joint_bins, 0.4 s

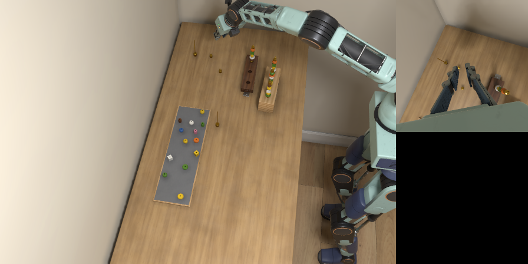R joints 2 58 -39 71 26 34 18, 681 -359 151, 30 -42 -86, -81 -58 0, 22. Torso joints 439. Base. Camera 483 1000 1468, 13 -55 -83, -98 -18 -3

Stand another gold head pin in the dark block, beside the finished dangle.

161 143 169 88 127 120 69 41 128 128 128 128
